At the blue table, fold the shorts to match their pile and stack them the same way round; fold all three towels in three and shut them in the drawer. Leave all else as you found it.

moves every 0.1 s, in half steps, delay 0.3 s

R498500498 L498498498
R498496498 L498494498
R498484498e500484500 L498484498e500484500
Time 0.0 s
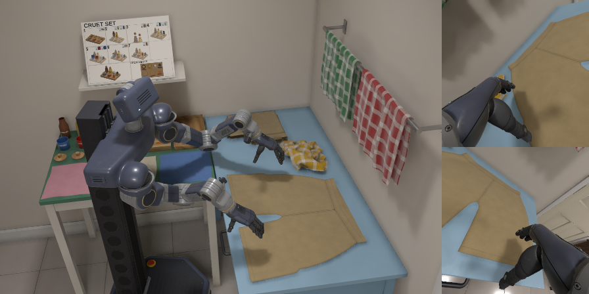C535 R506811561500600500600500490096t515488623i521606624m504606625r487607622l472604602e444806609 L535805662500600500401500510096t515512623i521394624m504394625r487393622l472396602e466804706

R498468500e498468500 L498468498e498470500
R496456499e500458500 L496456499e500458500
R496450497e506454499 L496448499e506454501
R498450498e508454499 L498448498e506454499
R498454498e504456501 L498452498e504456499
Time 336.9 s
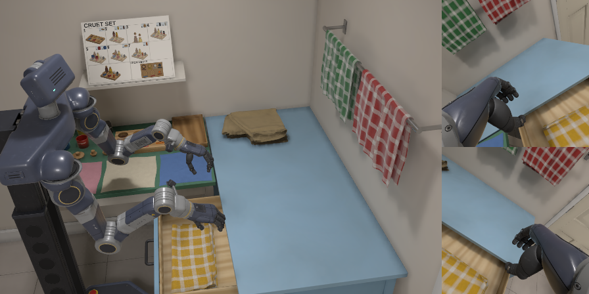C535 R476785544513597520597483518044t515518624i521576625m504576625r488577622l472579609e387790537 L465785624518597484402517491044t515482624i521424625m504424625r487423622l472421609e371785659

R542462476535514495500 L537460498468486485500
R542462476535514495500 L539462498470486485500
R542462478533514495500 L539462498470486485500e514496498
R542462476533516495500 L538462500468486485500e512496498
R540462478535516495500 L539462498468486485500
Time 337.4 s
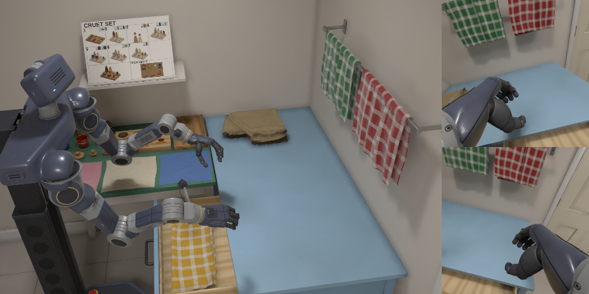C535 R489774539521585549597477498045t515517624i521577625m504577625r488577622l472579609e398785539 L477774623534585459407524471045t515483624i521423625m504423625r487423622l472421609e375784657

R542462478535514495500 L539462498468486485500
R542462478533514495500 L537462498468486485500
R542462478533514495500e528476513 L539462498468486485500
R542464480535514495500e528474513 L539462496468486485500
R541464482535514495500 L539464496468484487500
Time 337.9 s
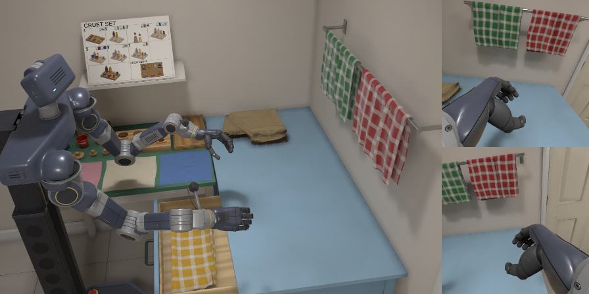C535 R501763533533564570595477477045t515517624i521577625m504577625r488577622l472579609e407780540 L489763622551564442415524452045t515483624i521423625m504423625r487423622l472421609e379784655

R542464480533516495500 L539464498468484487500
R542464480533516495500 L537462496470486485500
R541462482535514495500 L537464496470486485500
R542462480535514495500 L539464496468486485500
R541464482535514495500 L539462494468486485500
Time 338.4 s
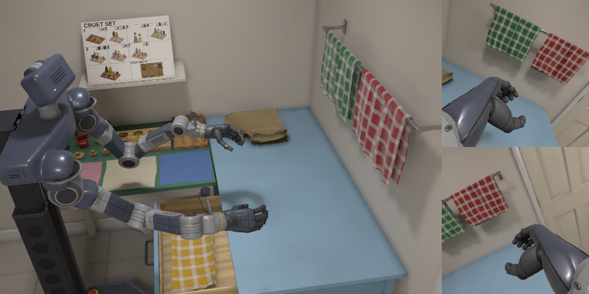C535 R514752528545537581589484458045t515517624i521577625m504577625r488577622l472579609e415773543 L501752621566537434426516435045t515483624i521423625m504423625r487423622l472421609e384783650

R539466484533514495500 L537464494470486485500
R530472487525512496500 L529472496476488488500
R520478491516508499500 L518480499483492493500
R507488497510504500500 L508488499490496496500
hold
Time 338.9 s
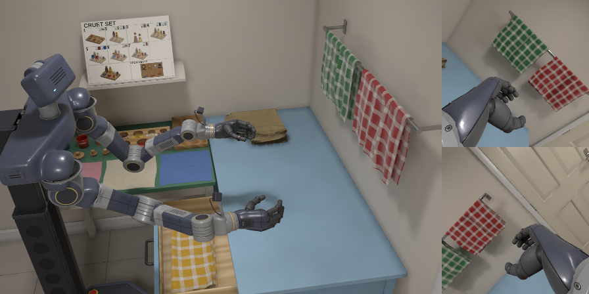C535 R527741523557507582582496443045t515517624i521577625m504577625r488577622l472579609e421766545 L513741620577508437436504423045t515483624i521423625m504423625r487423622l472421609e392782641

hold
hold
R498498500
hold
hold
